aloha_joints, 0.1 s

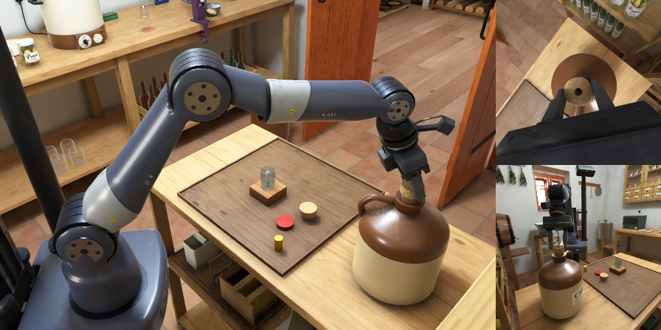R joints -3 46 50 0 61 1, 718 34 283, 38 2 -92, 4 -100 -1, 48. Torso joints 528. Base. Camera 322 -632 855, 6 81 -58, 99 -11 -4
[-0.051, 0.806, 0.875, 0.003, 1.068, 0.015, 0.43, 0.528, 0.000, 0.000, 0.000]

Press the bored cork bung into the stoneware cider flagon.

[-0.051, 0.814, 0.894, 0.003, 1.040, 0.015, 0.34, 0.528, 0.000, 0.000, 0.000]
